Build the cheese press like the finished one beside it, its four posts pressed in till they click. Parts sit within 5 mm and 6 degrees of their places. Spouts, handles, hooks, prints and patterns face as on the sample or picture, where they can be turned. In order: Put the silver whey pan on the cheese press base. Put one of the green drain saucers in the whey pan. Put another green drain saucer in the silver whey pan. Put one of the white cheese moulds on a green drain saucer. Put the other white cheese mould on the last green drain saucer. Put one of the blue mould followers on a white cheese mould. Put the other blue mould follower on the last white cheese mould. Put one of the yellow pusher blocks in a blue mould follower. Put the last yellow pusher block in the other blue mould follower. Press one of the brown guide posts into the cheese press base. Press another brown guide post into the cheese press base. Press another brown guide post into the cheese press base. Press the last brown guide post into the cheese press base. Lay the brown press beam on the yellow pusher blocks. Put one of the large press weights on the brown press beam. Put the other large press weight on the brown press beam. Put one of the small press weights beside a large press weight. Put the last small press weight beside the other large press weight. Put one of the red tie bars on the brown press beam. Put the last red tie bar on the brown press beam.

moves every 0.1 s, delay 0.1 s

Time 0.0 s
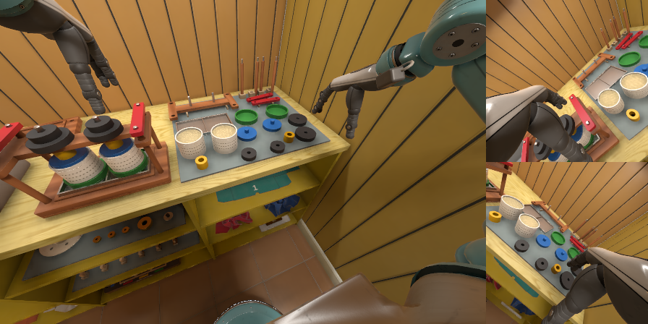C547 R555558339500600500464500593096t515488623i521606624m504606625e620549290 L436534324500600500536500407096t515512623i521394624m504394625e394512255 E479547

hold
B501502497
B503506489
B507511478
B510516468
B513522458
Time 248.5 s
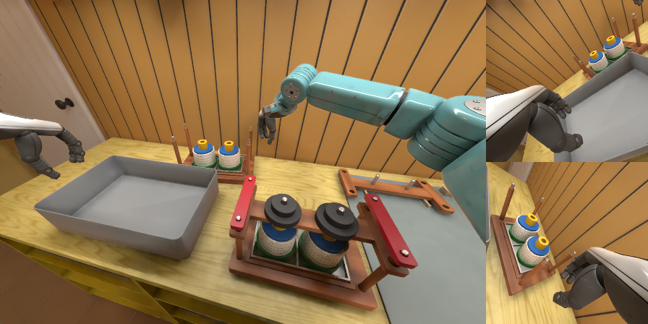C536 R523569380502600504464497593028t515525625i521568626m504568626e583530305 L397558326500600501501501400044t515482624i521423625m504423625e369525235 E492536

R553515493499508500500t500488500i500512500m500512500e538505481
R554515493499508500500t500484500i500516500m500516500e535505480
R554515493500509500500t500487500i500512500m500512500
R554516493500509500500
R554516493499508500500
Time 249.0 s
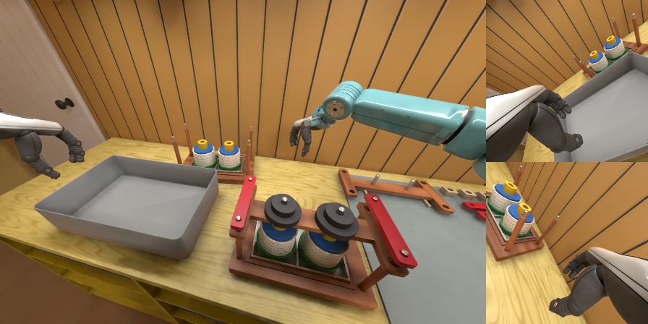C536 R552577376501600504479497598059t515510625i521584626m504584625e604534295 L397558326500600501501501400044t515482624i521423625m504423625e369525236 E492536

R554515493499508500500
R554515493499508500500
R554515493499508500500
R554515493500508500500
R554515493500508500500e516505480
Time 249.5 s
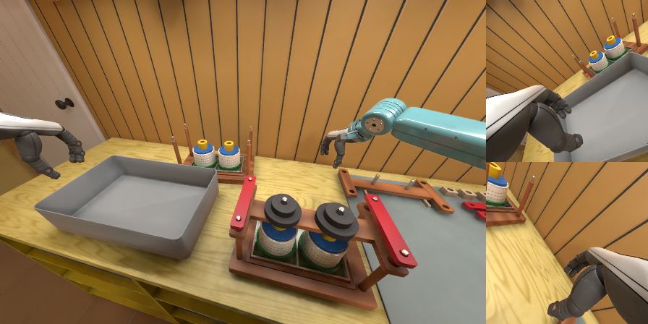C536 R581586372501600502494498600064t515507624i521586626m504586625e617539283 L397558326500600501501501400044t515482624i521423625m504423625e369525236 E492536

R554515493499508500500e513503482
R554514493499508500500
R553515493500508500500
R554515493500508500500
R554515493500508500500
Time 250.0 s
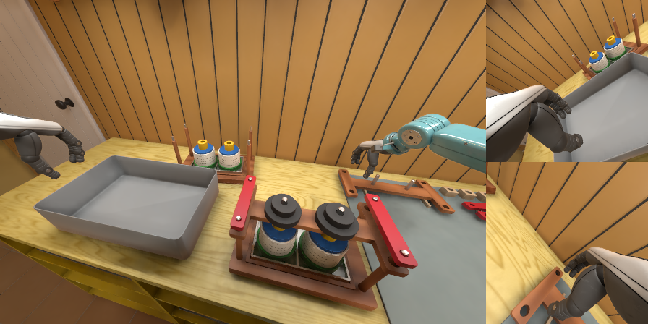C536 R609593368501600501508498600065t515507624i521586626m504586625e625542273 L397558326500600501501501400044t515482624i521423625m504423625e369525236 E492536

R553515493500508501500
R550514493500508500500
R541511495500507500500
R528508497500505500500
R514504498
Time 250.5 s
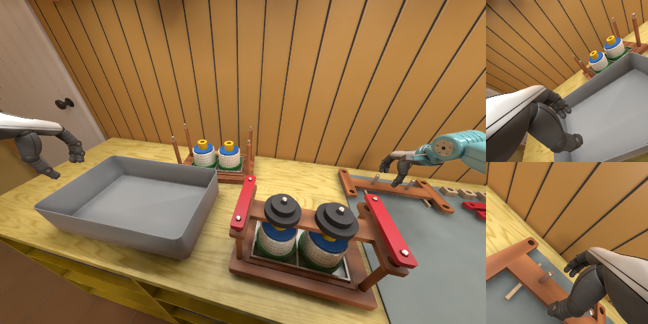C536 R636601365500600501522499597065t515507624i521586626m504586625e627545269 L397558326500600501501501400044t515482624i521423625m504423625e369525236 E492536

hold
R501500500
hold
hold
hold
R499509500
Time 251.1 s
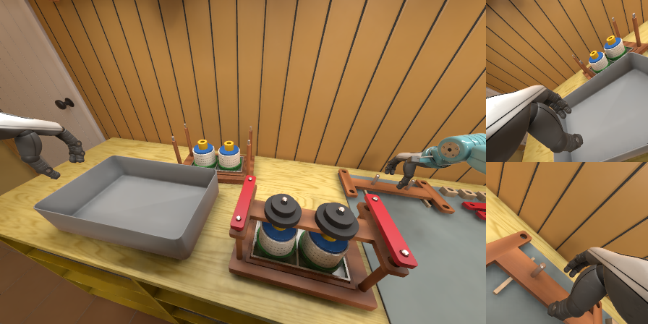C536 R640602364500600501524499597065t515507624i521586626m504586625e627546269 L397558326500600501501501400044t515482624i521423625m504423625e369525235 E492536

R499517500499500500500
R500521499
R500519499t500504500i500498500m500497500
R500516499t500506500i500496500m500495500e499502503
R500513499i500496500m500495500e499500503
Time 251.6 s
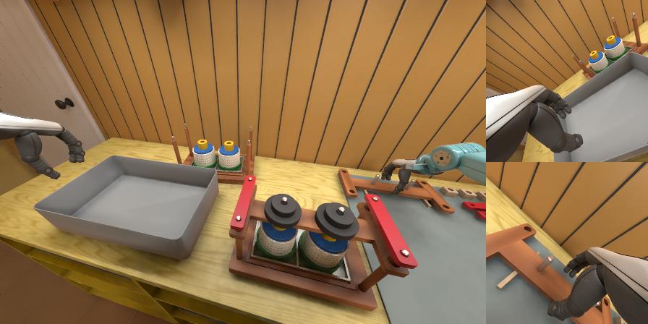C536 R640610364500600500524500597063t515507624i521586626m504586625e626548270 L397558326500600501501501400044t515482624i521423625m504423625e369525235 E492536

R500507500500500500500t500505500i500496500m500495500
Rt500504500i500495500m500495500
Rt500504500i500495500m500495500
Rt500504500i500495500m500495500
Rt500504500i500494500m500501500
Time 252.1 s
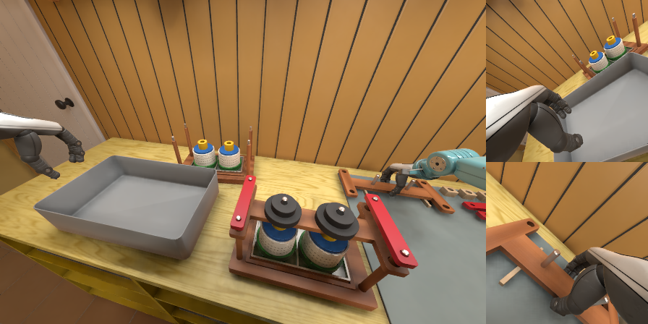C536 R640613364500600500524500597048t515515624i521578626m504578625e626548271 L397558326500600501501501400044t515482624i521423625m504423625e369525235 E492536

Rt500500499i500499500m500499500
Rt501512498i500493499m500496499
Rt502524495i499485497m500491498
Rt502532492i499480495m500489497
hold
Rt503532491i499478494m501488497
hold
Ri500479495
hold
R500499500
R499493501
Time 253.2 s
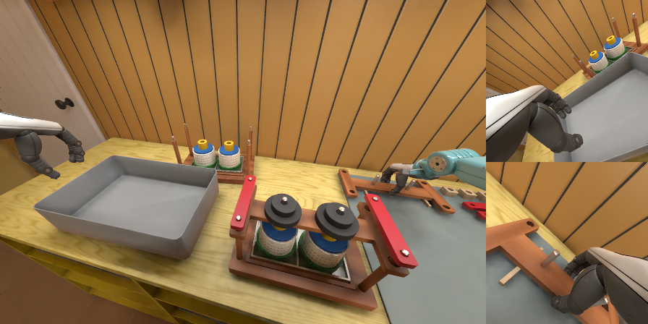C536 R640613364500600500524500597043t515518624i522575625m504576625e626548271 L397558326500600501501501400044t515482624i521423625m504423625e369525235 E492536

R498485500
R490476498500499500500
R480470496500497500500
R467466495500496500500
R458466493500495500500
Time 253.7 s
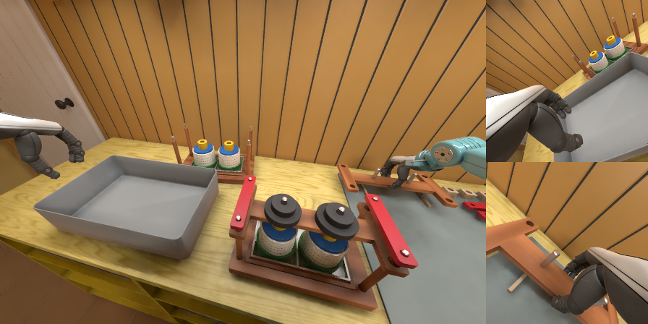C536 R634603363500600500522500598043t515518624i522575625m505576625e627545268 L397558325500600500501501400044t515482624i521423625m504423625e369525235 E492536

R455466491500494500500
R454466491500494500500
R454466491500494501500
R454466492499494501500
R454466492499494500500
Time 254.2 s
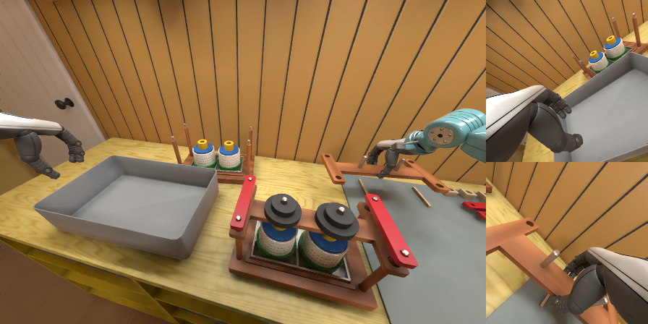C536 R610585358500600500511500599043t515518624i522575625m505576625e629542264 L397558325500600500501500400044t515482624i521423625m504423625e369525235 E492536

R453466492500494500500e496488510
R454466492500494501500e494486511
R455466491499494501500
R454467491499494500500
R456468492500494500500
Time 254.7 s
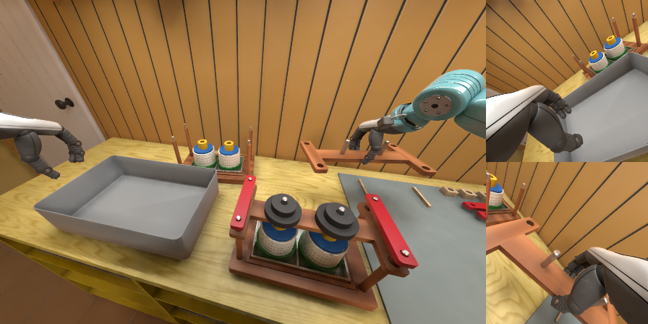C536 R585567354500600499501501600043t515518624i522575625m505576625e626537270 L397558325500600500501500400044t515482624i521423625m504423625e369525235 E492536

R465474494500495500500
R476481496500497500500
R488490498
R497496499500499501500
hold
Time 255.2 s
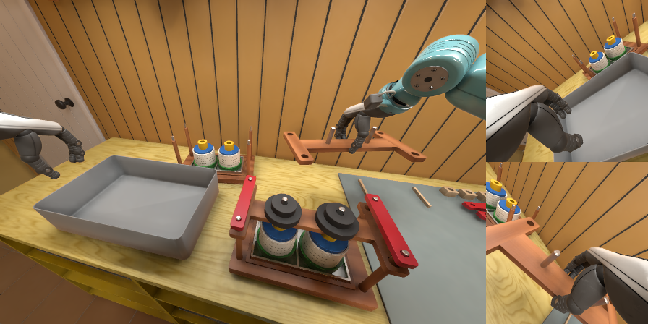C536 R572558351501600500495500600043t515518624i522575625m505576625e621532276 L397558325500600500501500400044t515482624i521423625m504423625e369525235 E492536

hold
hold
B503507503
B510520508
B516533514
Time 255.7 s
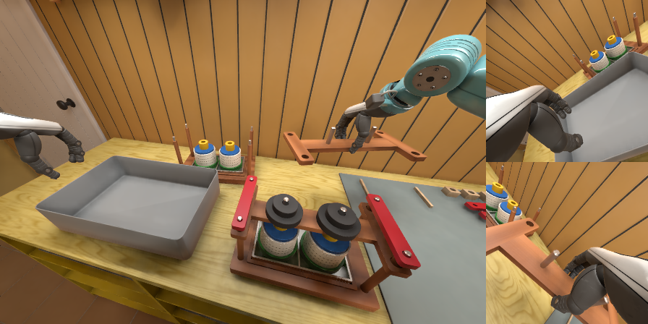C536 R572558351499600500494500600043t515518624i522575625m505576625e621532276 L396557325499600501501501400044t515482624i521423625m504423625e369525236 E492536

B521543518
R497499500 B523550521
B524551521
B522548520
B519541517
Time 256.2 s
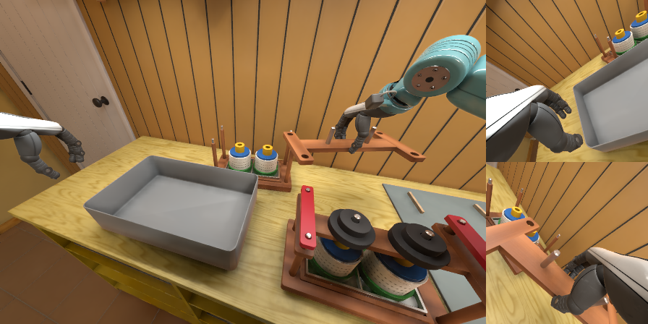C536 R572558351500600500494500600043t515518624i522575625m505576625e625532274 L397558325500600501501501400044t515482624i521423625m504423625e372525235 E492536

B514530512
B508516507
hold
hold
hold
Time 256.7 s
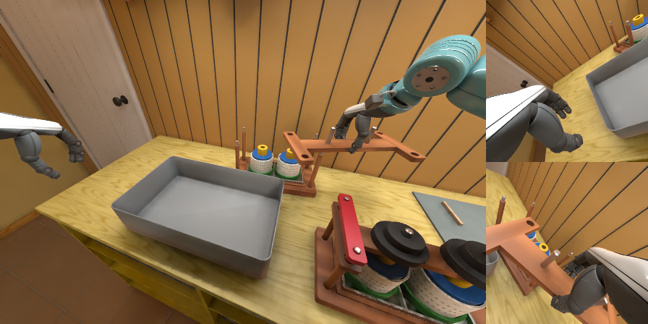C536 R572558351500600500494500600043t515518624i522575625m505576625e621532276 L397558325500600500501500400044t515482624i521423625m504423625e369525235 E492536

hold
hold
hold
hold
R491499507500502500500
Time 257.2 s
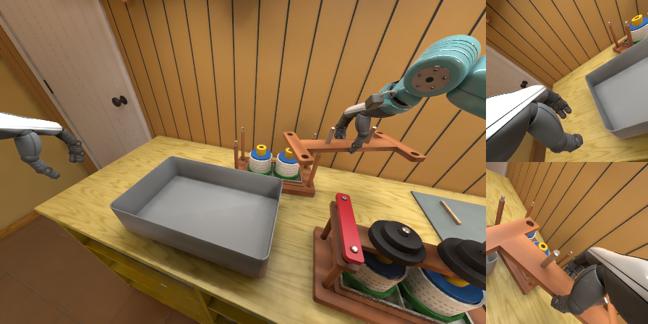C536 R572558351500600500494500600043t515518624i522575625m505576625e621532276 L397558325500600500501500400044t515482624i521423625m504423625e369525235 E492536

R481499516500503500500
R471499526500505499500
R465500532500507499500
R460501535500508499500
R459503535500507500500
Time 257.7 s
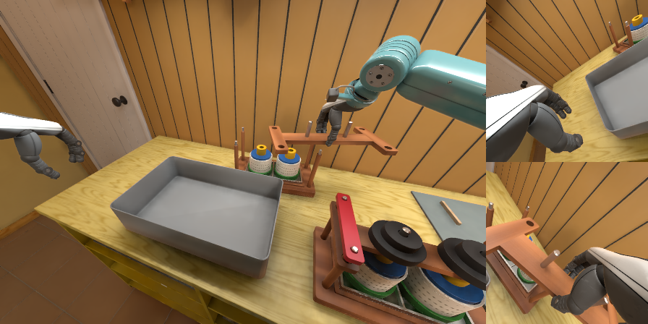C536 R559558363501600499503501600043t515518624i522575625m505576625e611529287 L397558325499600500501500400044t515482624i521423625m504423625e369525235 E492536

R460505535501507500500e454492530
R461507535501508499500e451494526
R462508534501507499500e448498524
R464510532501507499500e447501520
R472509525501506500500
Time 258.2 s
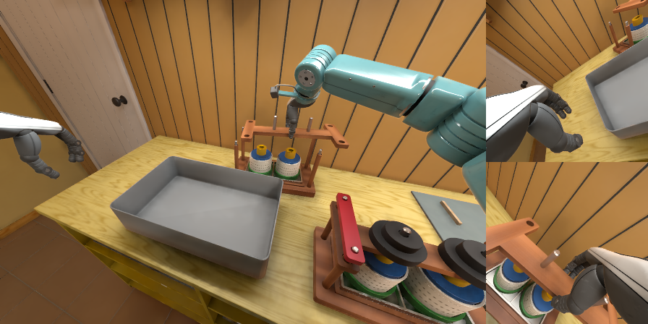C536 R538562381502600498516501599043t515518624i522575625m505576625e585526303 L397558325499600501501501400044t515482624i521423625m504423625e369525235 E492536

R480507518501504500500t504532491
R490503509
R497500503
R501499500
hold
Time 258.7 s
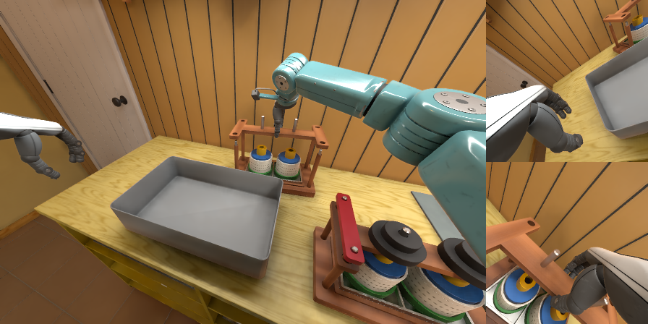C536 R530565388502600499521501598043t516518624i522575625m505575625e571527308 L397558326500600500501500400044t515482624i521423625m504423625e369525235 E492536

hold
hold
hold
R501502500500499500500
R502506500499498500500
R501509500
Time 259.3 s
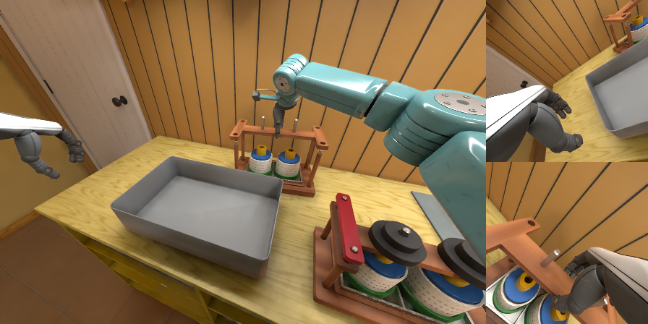C536 R531566388502600499520501598043t516518624i522575625m505575625e571528308 L397558326500600501501501400044t515482624i521423625m504423625e369525235 E492536

R500509500
R500508500
R500507500
R500504500
hold
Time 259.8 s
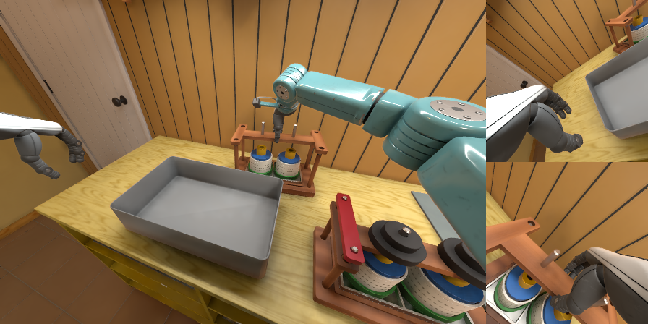C536 R531571388502600498519501598043t516518624i522575625m505575625e572530308 L397558326500600500501500400044t515482624i521423625m504423625e369525235 E492536

hold
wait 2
R500503499t502532491
R500507499
R500508500
R500506500
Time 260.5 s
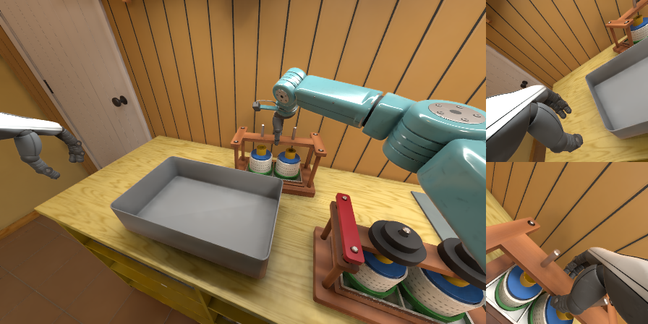C536 R531573388502600498519501598043t516518624i522575625m505575625e573531308 L397558326500600500501500400044t515482624i521423625m504423625e369525235 E492536

R500504500
hold
hold
hold
R500506499
R500514500
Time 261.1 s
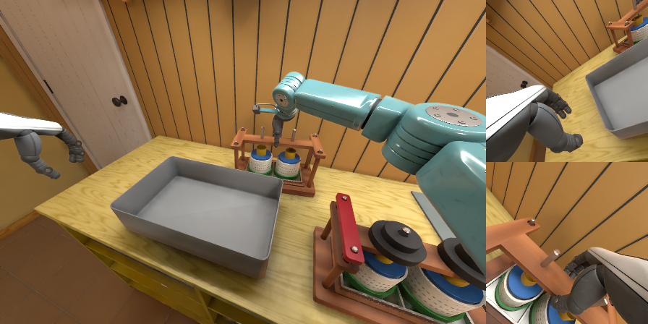C536 R531575388502600498519501598043t516518624i522575625m505575625e573532308 L397558326500600500501500400044t515482624i521423625m504423625e369525235 E492536

R500515500
R499510500
R500504499
hold
R500499500
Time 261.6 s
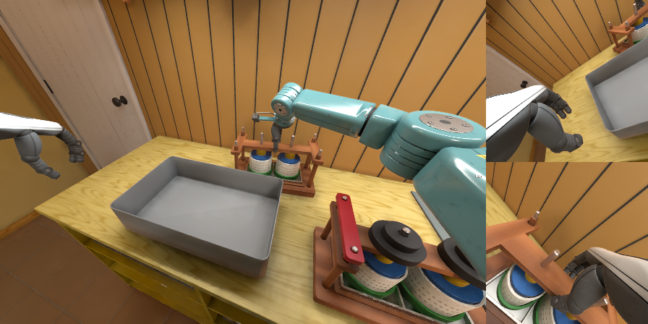C536 R531581388502600498519501598043t516518624i522575625m505575625e574535309 L397558326500600500501500400044t515482624i521423625m504423625e369525235 E492536

Rt501532491
R500500500t500524495i499484497m500491498
R500500500t500508499i500495499m500497499
Rt501500500i500501500m500501500
R500501500t501499500i500501500
Rt500499500i500502500m500502500
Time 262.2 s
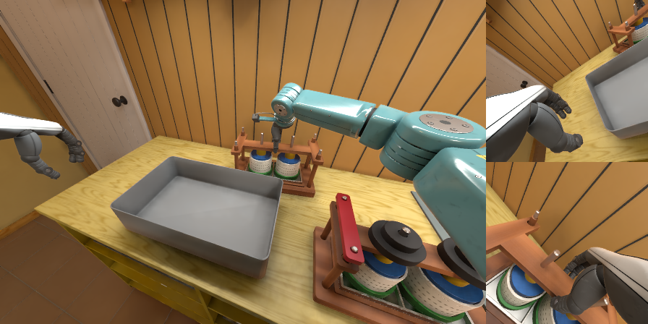C536 R531581388502600499519501598045t516516625i522576625m504576625e573535309 L397558326500600501501501400044t515482624i521423625m504423625e369525235 E492536

Rt500498500i500502500m500502500
R500499499t500494500i500505500m500505500
R500491499t499492500i500508500m500507500
R501481499t499495500i499505500
R502471497500499500500e501482497
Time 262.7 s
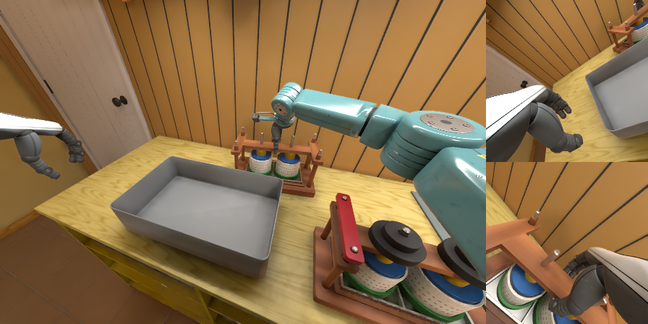C536 R531580388502600498519501598057t516510625i522582626m504582625e574535309 L397558326500600500501500400044t515482624i521423625m504423625e369525235 E492536

R506464492500498500500t499499500i500502500m500503500
R512460483500497500500t500493500i500508500m500508500
R518464475500495500500t500488500i500513500m500512500
R523474467500494501500t500489500i500511500m500511500
R527485460500493501500
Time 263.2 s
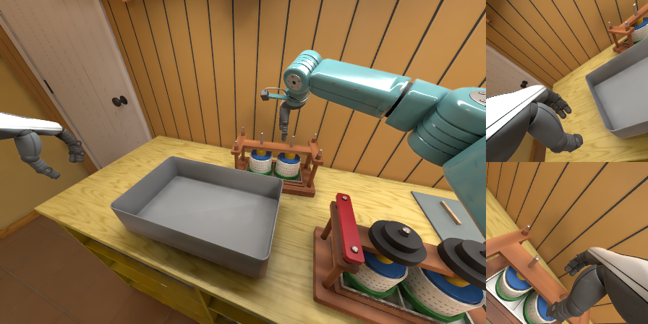C536 R536562381502600499514501599076t515501625i521593626m504592626e582526305 L397558326500600501501501400044t515482624i521423625m504423625e369525235 E492536

R530493457500492501500
R530497457500492501500e548503471
R529499458499493501500e543504468
R527500460499493500500
R522502468499494500500
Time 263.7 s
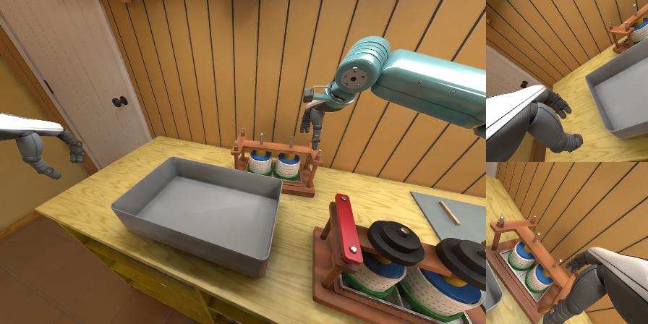C536 R551558360500600501501499600089t515495625i521599626m504599625e607527291 L397558326500600501501501400044t515482624i521423625m504423625e369525236 E492536

R515501478499496500500
R508501488499498500500
hold
hold
hold
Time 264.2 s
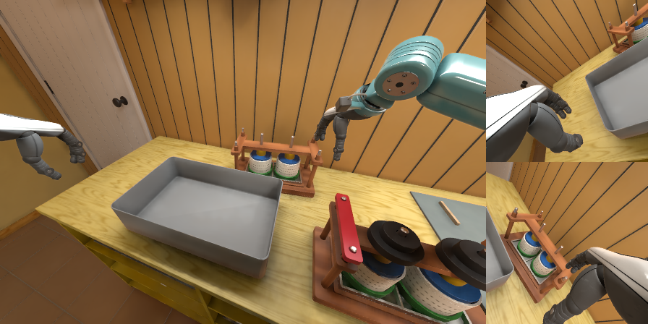C536 R558558349500600500495500600089t515495625i521599626m504599625e616530283 L397558326500600501501501400044t515482624i521423625m504423625e369525236 E492536

B499498496
B497492484
B494484467
B492477452
R503500500 B490472441
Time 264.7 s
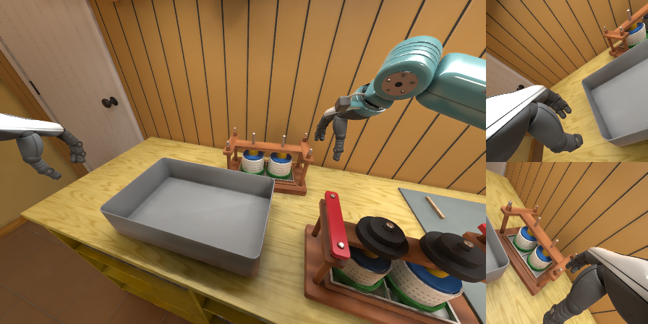C536 R558558349501600500495500600089t515495625i521599626m504599625e617530283 L397559326500600501501501400044t515482624i521423625m504423625e370525236 E492536

B488469435
B488469434
B489472439
B490476448
B493482461
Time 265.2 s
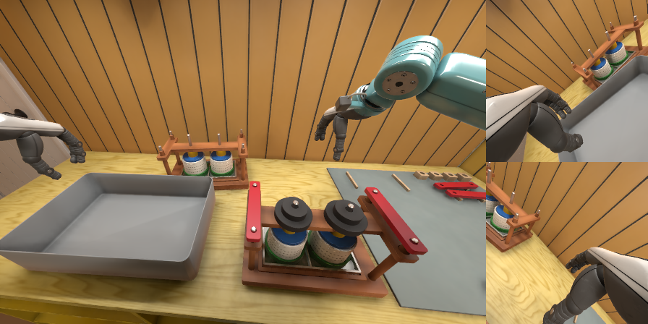C536 R558558350500600500495500600089t515495625i521599626m504599625e615530283 L397558326499600500501500400044t515482624i521423625m504423625e368525236 E492536

B496489477
B499495490
B500494487
B501487472
B501478455
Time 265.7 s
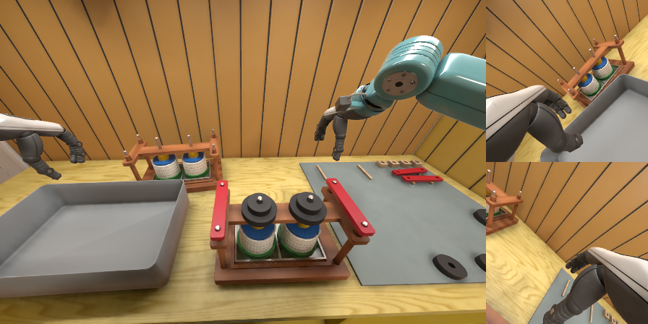C536 R558558349500600500495500600089t515495625i521599626m504599625e617530283 L397559326500600500501500400044t515482624i521423625m504423625e370525236 E492536

B500471443
B500467435
B500467434
B499469437
B499473445
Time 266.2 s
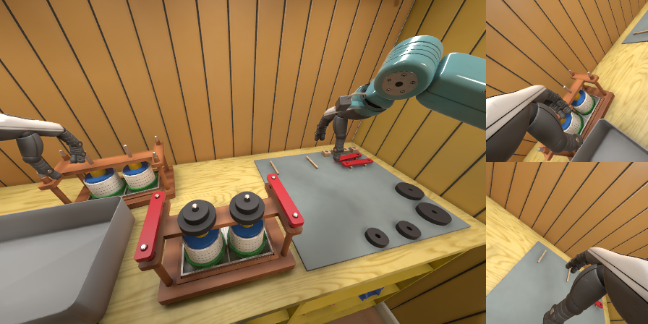C536 R558558349500600500495500600089t515495625i521599626m504599625e616530283 L397558326500600500501500400044t515482624i521423625m504423625e369525236 E492536

B500479458
B501487474
B501495489
B502495489
B505489476
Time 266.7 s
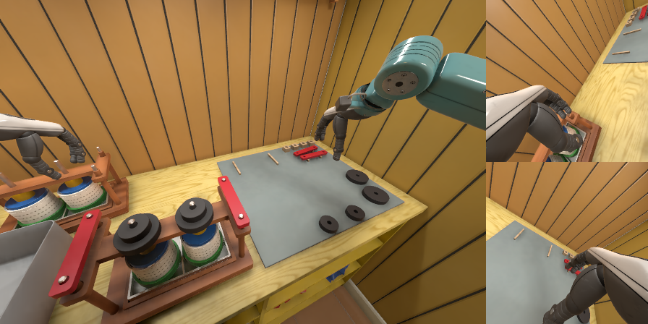C536 R558558349500600500495500600089t515495625i521599626m504599625e615530283 L397558326499600500501500400044t515482624i521423625m504423625e368525236 E492536

B508481458
B510474445
B511470437
B512469434
B511470436
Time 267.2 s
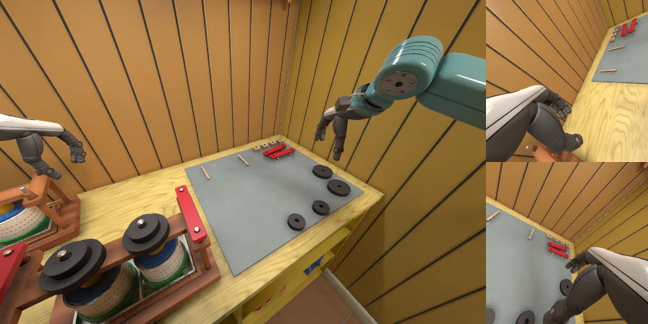C536 R558558349500600500495500600089t515495625i521599626m504599625e616530283 L397558326500600500501500400044t515482624i521423625m504423625e369525236 E492536

B510474444
B508480456
B506487470
B502494487
hold
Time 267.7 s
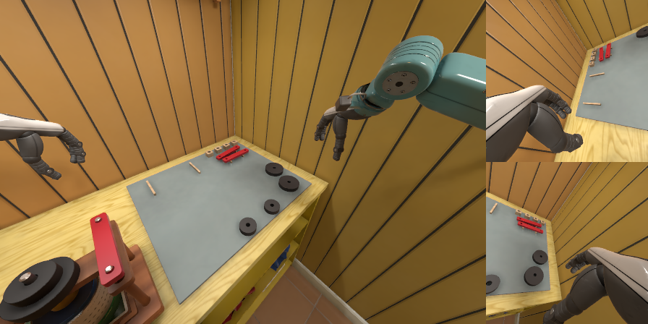C536 R558558349500600500495500600089t515495625i521599626m504599625e616530283 L397558326499600500501500400044t515482624i521423625m504423625e369525236 E492536

hold
hold
hold
hold
hold
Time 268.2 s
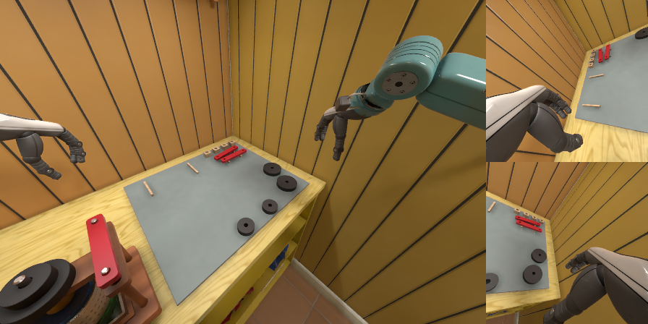C536 R558558349500600500495500600089t515495625i521599626m504599625e616530283 L397558326500600501501501400044t515482624i521423625m504423625e369525236 E492536

hold
hold
R497510505500501500500t500495499i500505499m500505500
R494521511500502500500
R490533517500503500500
R488540521500504500500i500501500
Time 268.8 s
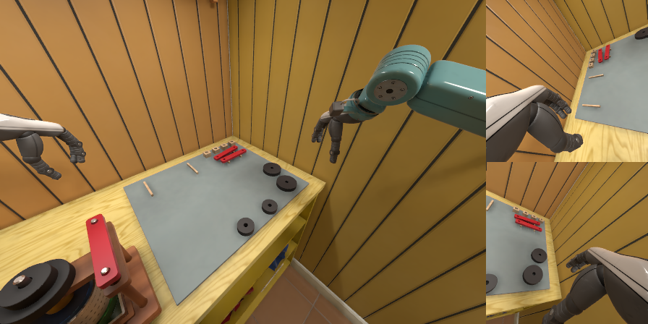C536 R556562352500600500496500600096t515491624i521602625m504603626e615531285 L397558326500600501501501400044t515482624i521423625m504423625e369525236 E492536

R487544523500505500500
R487545523500505500500e483512518
R486545523501504500500e481512518
R486545524501504500500
R487544523501505500500
